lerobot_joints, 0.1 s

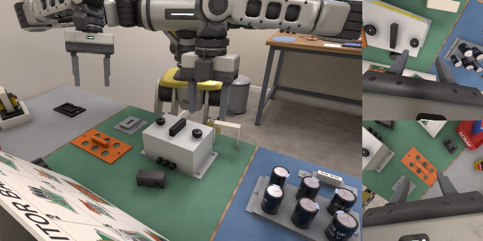R joints 90 56 -75 131 -100 93 37, 398 -181 192, 37 4 -93, 56 -81 19, 60. L joints 92 38 -83 108 -94 95 -124, 439 128 164, 14 1 -99, 24 97 4, 60. Torso joints 389. Base. Camera 863 171 408, -82 -20 -54, -22 97 -2
{"right_j1.pos": 90.1, "right_j2.pos": 55.8, "right_j3.pos": -75.0, "right_j4.pos": 130.6, "right_j5.pos": -100.3, "right_j6.pos": 93.1, "right_j7.pos": 36.7, "right_grip.pos": 55, "left_j1.pos": 92.0, "left_j2.pos": 37.9, "left_j3.pos": -82.8, "left_j4.pos": 108.2, "left_j5.pos": -93.7, "left_j6.pos": 95.0, "left_j7.pos": -123.9, "left_grip.pos": 55, "t1.pos": 389.3, "forward.pos": 0.0, "left.pos": 0.0, "turn_left.pos": 0.0}

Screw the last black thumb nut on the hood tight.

{"right_j1.pos": 90.1, "right_j2.pos": 55.8, "right_j3.pos": -75.0, "right_j4.pos": 130.6, "right_j5.pos": -100.3, "right_j6.pos": 93.2, "right_j7.pos": 36.7, "right_grip.pos": 55, "left_j1.pos": 92.2, "left_j2.pos": 43.7, "left_j3.pos": -81.6, "left_j4.pos": 111.9, "left_j5.pos": -96.0, "left_j6.pos": 94.7, "left_j7.pos": -106.7, "left_grip.pos": 55, "t1.pos": 389.2, "forward.pos": 0.0, "left.pos": 0.0, "turn_left.pos": 0.0}
